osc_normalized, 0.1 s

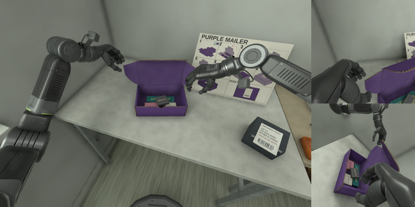R 538 -141 160, 14 14 -98, 24 96 17, 31, tips 15 24 124, 21 70 126, 4 70 125, -13 71 121, -27 73 110. L 628 190 215, 17 -54 -83, -98 -1 -19, 42, tips 15 -18 124, 21 -75 125, 4 -75 126, -13 -75 122, -28 -78 109. Base. Head 3 44. Camera 111 4 543, 67 4 -75, 5 -100 0

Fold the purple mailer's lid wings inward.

[0.002, 0.022, -0.031, -0.030, -0.013, 0.107, 0.35, 0.000, 0.000, 0.000, 0.000, 0.000, 0.000, 0.000, 0.000, 0.000, 0.000, 0.000, 0.000, 0.000, 0.000, 0.000, 0.035, -0.001, 0.009, -0.048, 0.027, 0.085, 0.13, 0.000, 0.000, 0.000, 0.000, 0.000, 0.000, 0.000, 0.000, 0.000, 0.000, 0.000, 0.000, 0.000, 0.000, 0.000, 0.000, 0.000, 0.000, 0.000, 0.000]
